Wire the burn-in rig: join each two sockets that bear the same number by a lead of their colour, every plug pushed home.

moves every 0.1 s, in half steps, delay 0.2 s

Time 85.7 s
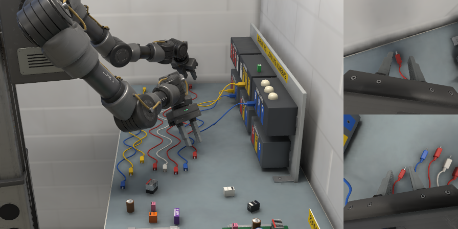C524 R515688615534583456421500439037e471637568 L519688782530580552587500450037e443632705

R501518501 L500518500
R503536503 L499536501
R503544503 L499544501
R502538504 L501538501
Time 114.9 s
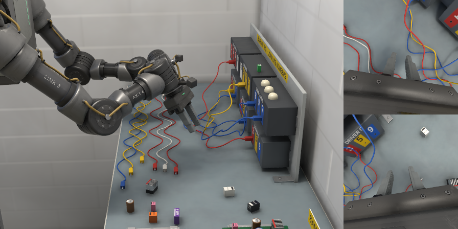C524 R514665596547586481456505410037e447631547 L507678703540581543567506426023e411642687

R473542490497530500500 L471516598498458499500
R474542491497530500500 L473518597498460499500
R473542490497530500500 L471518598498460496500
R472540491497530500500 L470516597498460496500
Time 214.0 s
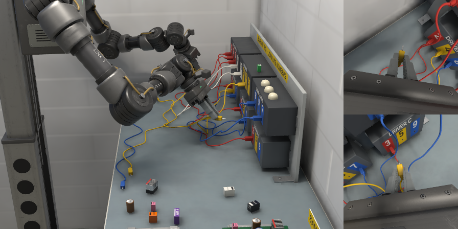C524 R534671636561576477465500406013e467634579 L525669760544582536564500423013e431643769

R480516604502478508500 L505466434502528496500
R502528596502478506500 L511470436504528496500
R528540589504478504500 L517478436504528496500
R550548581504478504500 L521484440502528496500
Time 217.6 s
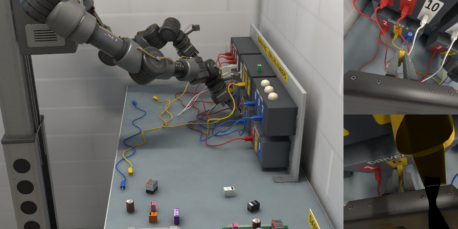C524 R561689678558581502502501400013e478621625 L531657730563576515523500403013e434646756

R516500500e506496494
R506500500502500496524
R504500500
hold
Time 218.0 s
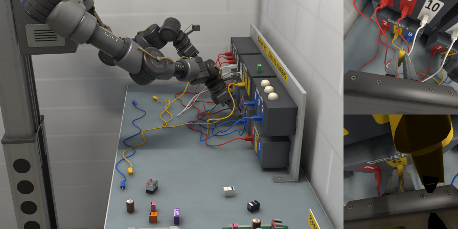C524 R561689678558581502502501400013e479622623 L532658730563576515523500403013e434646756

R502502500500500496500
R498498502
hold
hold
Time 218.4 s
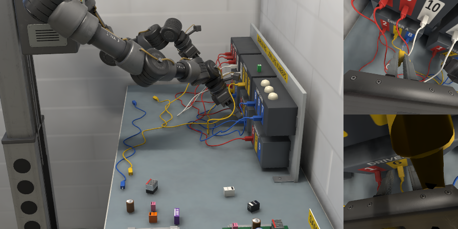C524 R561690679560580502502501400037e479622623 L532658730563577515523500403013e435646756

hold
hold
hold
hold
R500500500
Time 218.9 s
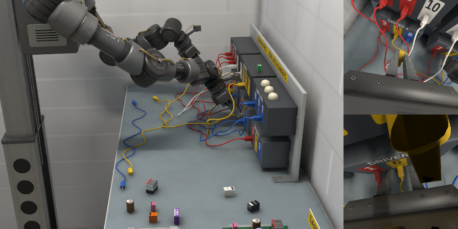C524 R561689679560580502502501400037e479622623 L532658730563577515523500403013e434646756

R494492500
R484476500
R470464489 L500500492
R457460473 L500498482500502502500
R445462455 L505496466500504502500
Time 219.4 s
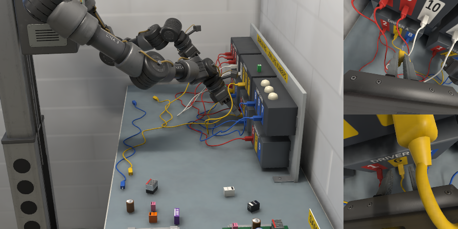C524 R558685678560580502502501400037e478625618 L532658730563577515523500403013e435646756

R437470435 L507496450500506502500
R434476421500500502500 L507496440500506502500
R430478417 L509496438498508502500
R430478419 L509496438498508504500
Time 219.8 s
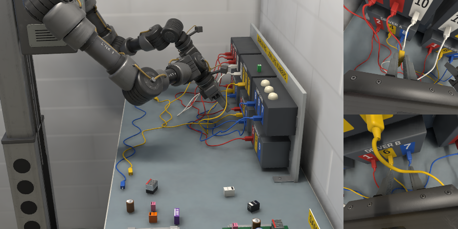C524 R546679666560580502502501400037e471634600 L533658721562577513519501402013e439645753

R428480417 L509498438498508504500
R432480415500500502500 L511496434498508504500
R438480413 L519496426498510502500
R448482413 L532494419498512504500
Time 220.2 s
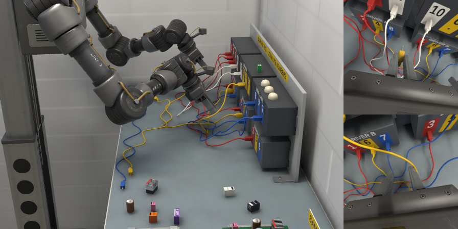C524 R532674650559581503502502400037e458643585 L536657709561579508514500401013e444644746

R458484411 L542494409498514504500
R468486417500500502500 L544494411498512504500
R475490431 L540494423500510504500
R483494456 L527496451500508504500
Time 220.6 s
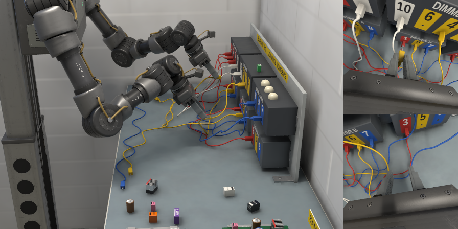C524 R523670633558581503503502400037e440650580 L543656691559581502505499400013e453641733

R492496480 L512498478
L502500496498502500500
hold
R500500500
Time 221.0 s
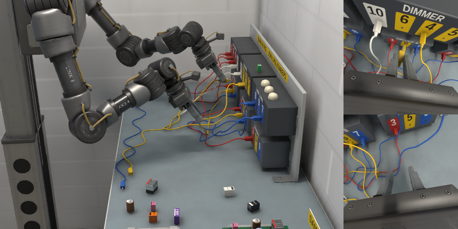C524 R521669627558581503503502400037e433653582 L547656684557582500502499400013e456638727

hold
hold
L524500508
L546500517
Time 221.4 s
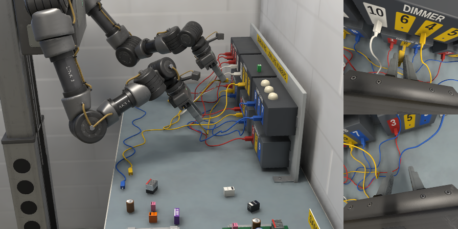C524 R521669627558581503502502400037e433652582 L547656684558582500501499400013e456639727

L550500515
L538500507
L528500503
L522498502
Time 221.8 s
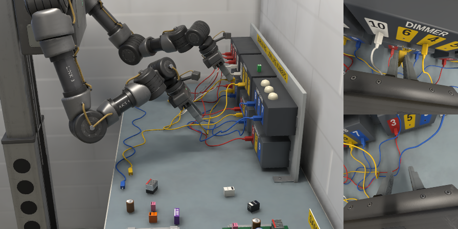C524 R521669627558581503502502400037e433652582 L555656687557582500502499400013e460635725

L518498500
L518498500
L512500500
hold
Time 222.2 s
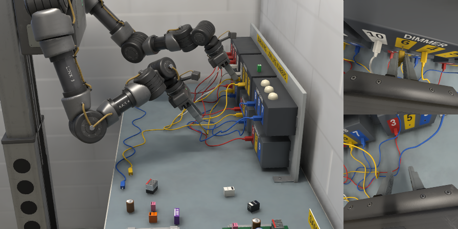C524 R521669627558581503502502400037e433652582 L559656687557582500502499400013e463633724

hold
L518500500
L530500501
L532500501
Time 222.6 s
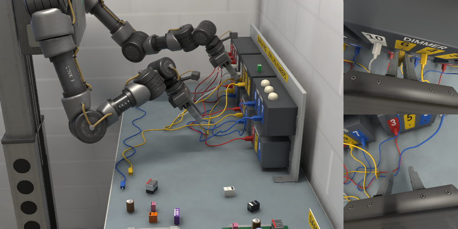C524 R521669627558581503502502400037e433652582 L560656687557582500501499400013e463632723

L526500501
hold
R508504500 L524500502500500496500
hold
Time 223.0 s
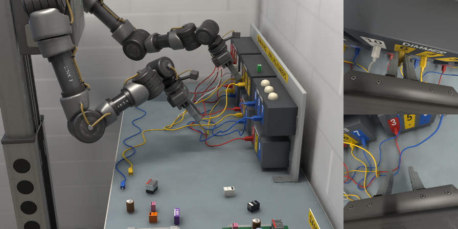C524 R520669627558581503503502400037e433652582 L561656687556583500502499400013e465631722

hold
hold
L514500500
L502502500500500494524
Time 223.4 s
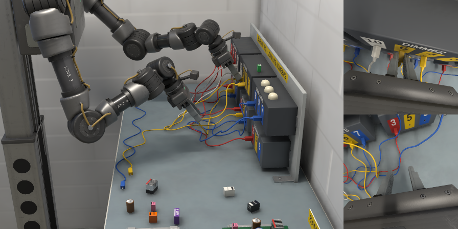C524 R520669627558581503502502400037e433653582 L561656687555583500502499400013e465631721

L500502500
hold
L498498500
hold
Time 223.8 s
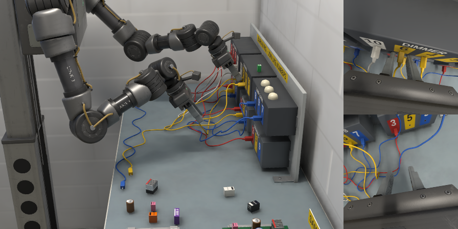C524 R521670627558581503502502400037e433652582 L562656687557582501502499400037e464632723

hold
hold
hold
hold
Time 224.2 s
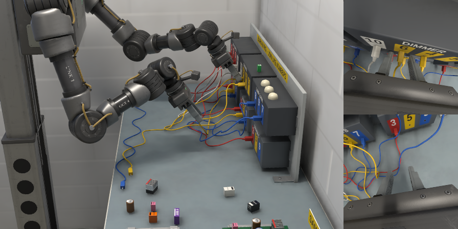C524 R521669627558581503502502400037e433652582 L561656687558582501502499400037e464632723

L486480500
R500500498 L468464497498500500493
R504500496 L444462485
R510502492500498500500 L425478473498498502500
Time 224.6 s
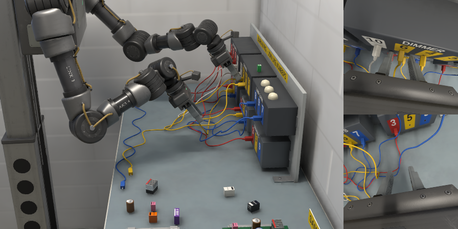C524 R521669627558581503502502400037e433652582 L559652687558582500502499400037e463633723

R516502486 L413494460496498502500
R520504482502498498500 L419504452494498502500
R526506481 L469500455490500502500
R528508479502500498500 L531488463488502500500
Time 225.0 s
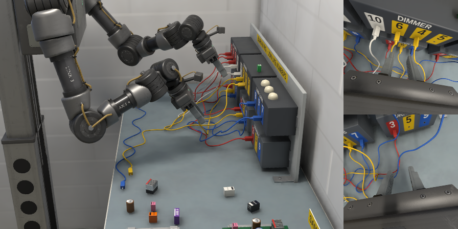C524 R524670624558581504504503400037e432653584 L543650680557582498503496400030e457638725

R528508481 L569482471488502500500
R524510484502500498500 L572484477492500500500
R514504492 L548488487494500500500
R504500496
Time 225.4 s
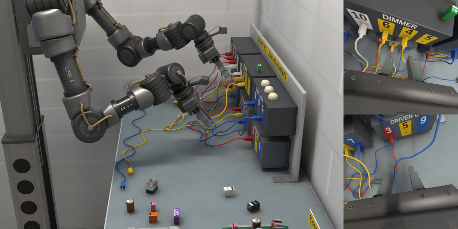C524 R530672621559581505504504400037e434653584 L552647674557582492502489401030e461634716

hold
hold
hold
hold
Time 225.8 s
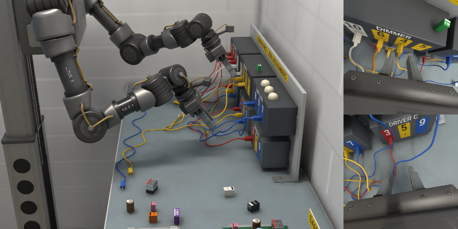C524 R530672620560580505504504400037e434653584 L554646673557582491502487401030e462633715

hold
L502500500
hold
hold
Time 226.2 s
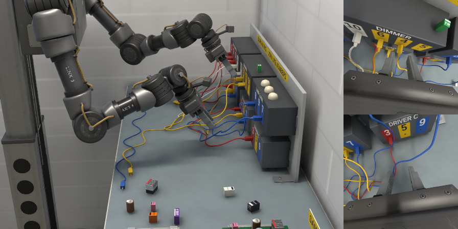C524 R530672620559580505504504400037e434653584 L555647673557582491502487401030e462633715

hold
L510514498
L520528496502500498500
L526536497
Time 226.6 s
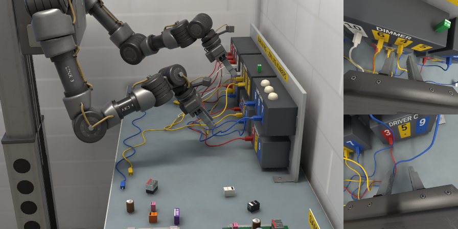C524 R530672620559580505504504400037e434653584 L555647673557582491502487401030e462632714

L526534499
L520526498
L514520498
L506510500
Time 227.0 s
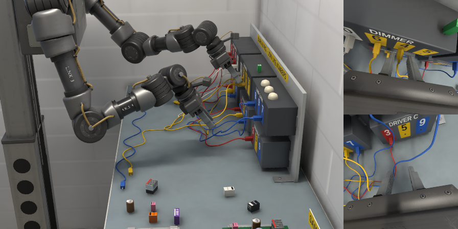C524 R530672620559580505504504400037e434653584 L561654672558581492502488401030e464631714

hold
hold
L500500500500500500470
hold
hold
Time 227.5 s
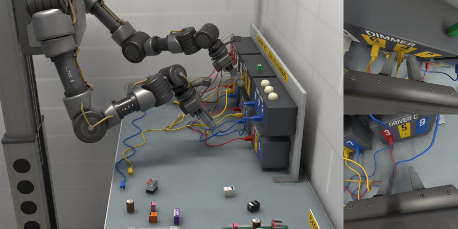C524 R530672620559580505504504400037e434653584 L561655672558581491502488401030e464631714

hold
hold
hold
hold
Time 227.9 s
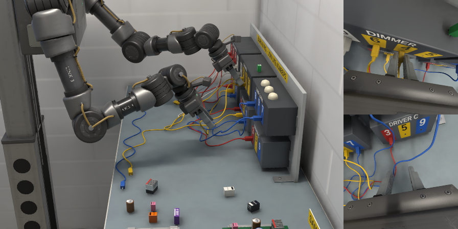C524 R530672620559580505504504400037e434653584 L562656673558581492502488401013e464631714

hold
L502498498
L506498498
L516498498
L524498498
L528498499
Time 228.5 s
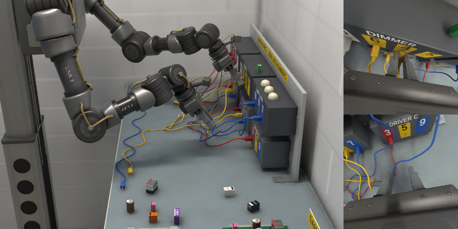C524 R530672620560580505504504400037e434653584 L562656673557582492502488401013e465630713

L528500499
hold
hold
hold
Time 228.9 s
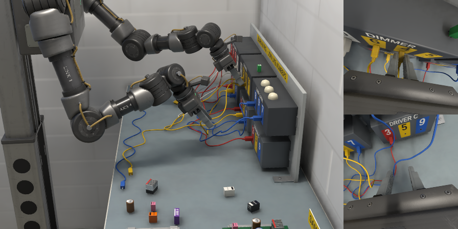C524 R529671620560580505504504400037e434653584 L562656673556583492502489401013e466628712

L514500498
L502500498498500494524
L500500498
hold
hold
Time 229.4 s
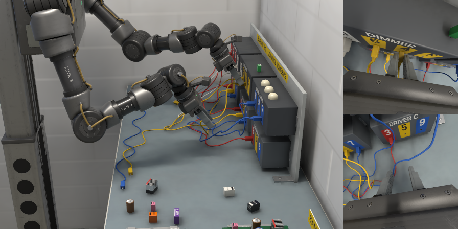C524 R530672620559580505504504400037e434653584 L562656673557582492503488401013e465630713

hold
hold
hold
hold
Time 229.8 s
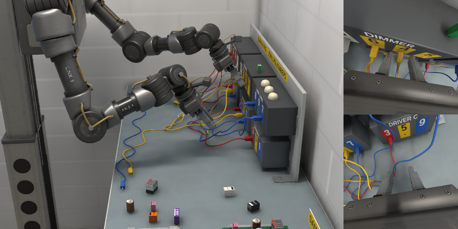C524 R530672620560580505504504400037e434653584 L562655672558581491502488401037e464630714

hold
hold
hold
hold
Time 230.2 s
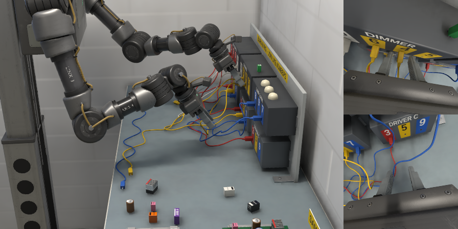C524 R530672620559580505504504400037e434653584 L562656672558581491502488401037e464630714

L498498502
hold
hold
hold
L478478502500500498500
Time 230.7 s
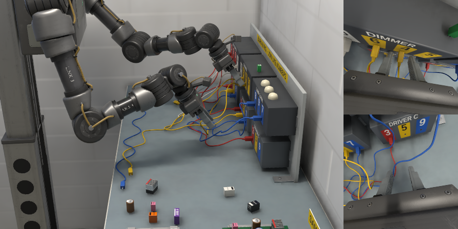C524 R530672620559580505504504400037e434653584 L562655673558581491502488401037e464630714

L456460505500500494500
L426474509500498486500
L412502508500498478500
L432516505500498484500
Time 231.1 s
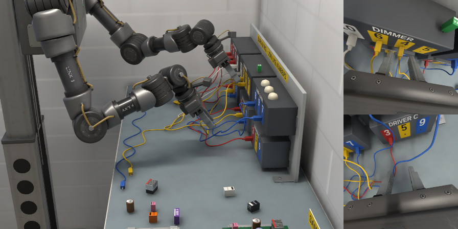C524 R530672620559580506504504400037e434653584 L554650673562578492502488401037e460635719

hold
L498502498
hold
hold
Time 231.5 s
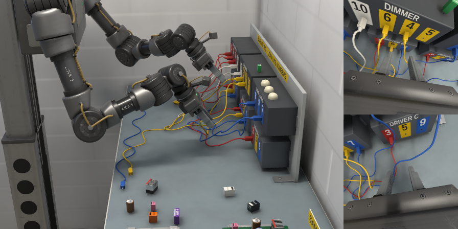C524 R530672620559580505504504400037e434653584 L545652674567574492502488401037e456639728

hold
hold
L498500504
hold
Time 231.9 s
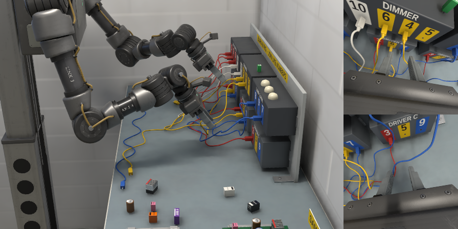C524 R530672620560580505504504400037e434653584 L545652674567574493502488401037e456639728

hold
hold
hold
hold
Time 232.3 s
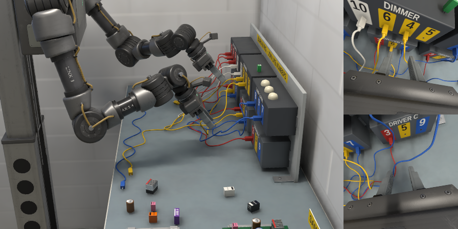C524 R530672620559580505504504400037e434653584 L545652674567574493502488401037e456639728

B497500500
B489500500
B477500500
B464500499
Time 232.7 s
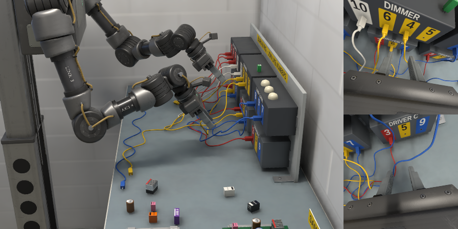C524 R529672620559580505504504400037e432653583 L544653674567574493502488401037e454639728

B453500499
B444500499
L494496500 B438500499
B433500499
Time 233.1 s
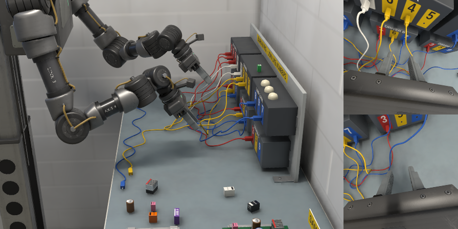C524 R511672618559580505503504400037e414653582 L526652672567574492502488401037e437639727

B431500499
B433500499
B437500499
B442500499
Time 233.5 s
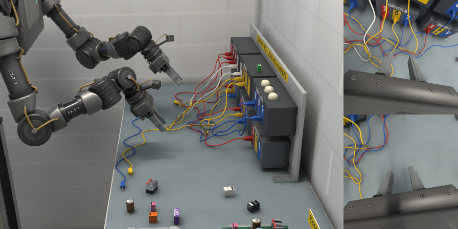C524 R483672616560580505503504400037e386653580 L498652670567574492501488401037e409639725

B450500499
B459500499
B472500499
B485500500
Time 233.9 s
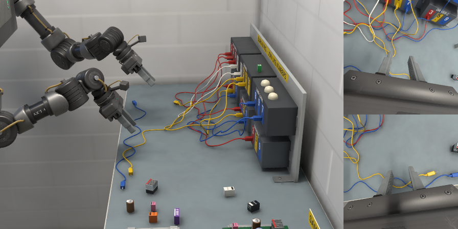C524 R461671614560580505503504400037e365653579 L476652668567574492501488401037e388639723

hold
hold
hold
hold
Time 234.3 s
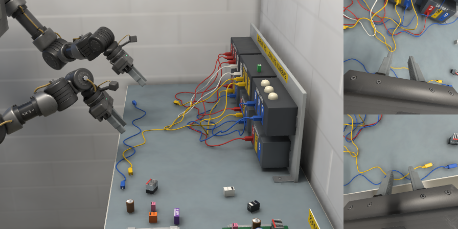C524 R458672614560580505503504400037e361653578 L473652668567574492501488401037e384639723

hold
R492498486500510500500 L490508522502488498500
R494504472500520500500 L489522546502476498500
R494506458498530500500 L487534566504466498500
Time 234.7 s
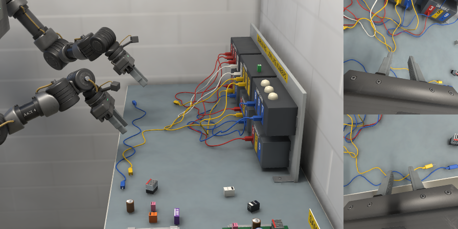C524 R457672613560580504501504400037e361652577 L473652669567574494504488401037e385639725

R492506456498534500500 L485536572504462498500
R489506452498534500500 L481536576504460498500
R489506452500534500500 L479536578504460500500
R489506452500534500500 L479536576504460500500
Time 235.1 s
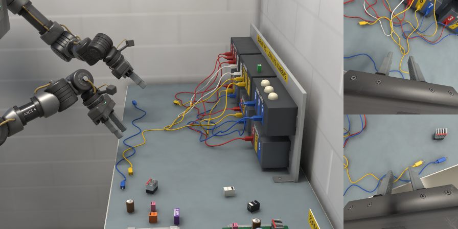C524 R456673604559580489479503402037e366646561 L470660683568572513529491405037e390633739

R489506452500536502500 L479536576504460500500
R493508454498534502500 L481536574504460502500
R494510458498532502500 L481536570504460504500
R498516460498530500500 L483534564502460504500
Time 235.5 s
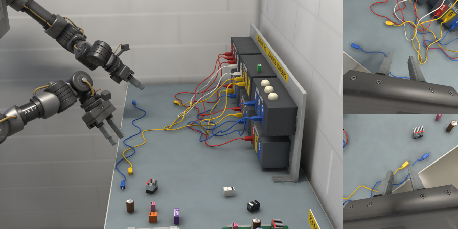C524 R454674595554580475456503410037e369642554 L466667699561572533554493416037e394628746

R502518462500530500500 L483532560500458506500
R506522462500530500500 L483532558498458506500
R506522466500528502500 L483532556496460506500
R506522466498528502500 L483532556496462506500
